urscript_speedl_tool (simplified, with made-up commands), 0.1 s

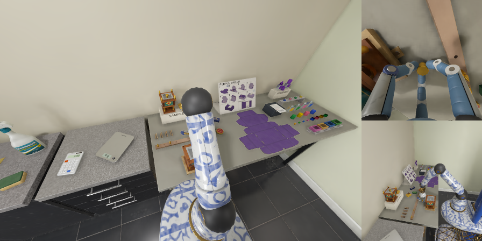R 99 731 488, -1 100 -1, 66 1 75, 20, tips 0 -16 146, 17 9 146, -16 9 146. Base. Camera 759, 0 70 71, 100 0 0

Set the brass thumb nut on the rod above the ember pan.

speedl(in_tool([-0.004, -0.007, -0.208, 0.00, 0.00, 0.00]), a=5)
rq_move(245)
set_thumb([0.000, 0.000, 0.000])
set_index([0.000, 0.000, 0.000])
set_middle([0.000, 0.000, 0.000])
set_base([0.000, 0.000, 0.00])
